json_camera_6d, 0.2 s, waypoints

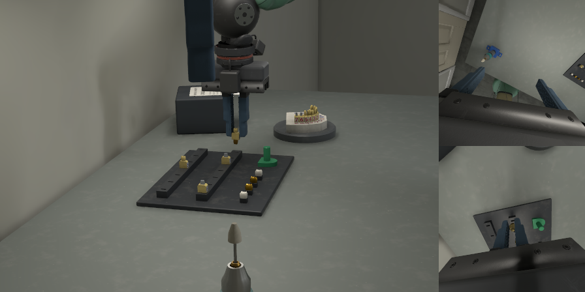R 31 -30 1305, 3 95 31, 96 5 -27, 13. L -15 -81 633, 4 95 31, -1 -31 95, 110. Base. Camera 437, -4 -95 -31
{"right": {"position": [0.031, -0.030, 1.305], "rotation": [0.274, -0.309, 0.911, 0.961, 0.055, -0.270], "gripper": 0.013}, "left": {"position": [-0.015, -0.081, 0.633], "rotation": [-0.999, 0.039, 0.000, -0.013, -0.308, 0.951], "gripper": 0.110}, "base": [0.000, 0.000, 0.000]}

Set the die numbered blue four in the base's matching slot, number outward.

{"right": {"position": [0.035, -0.055, 1.302], "rotation": [0.180, -0.311, 0.933, 0.983, 0.024, -0.182], "gripper": 0.000}, "left": {"position": [-0.015, -0.081, 0.633], "rotation": [-0.999, 0.039, -0.001, -0.013, -0.308, 0.951], "gripper": 0.110}, "base": [0.000, 0.000, 0.000]}
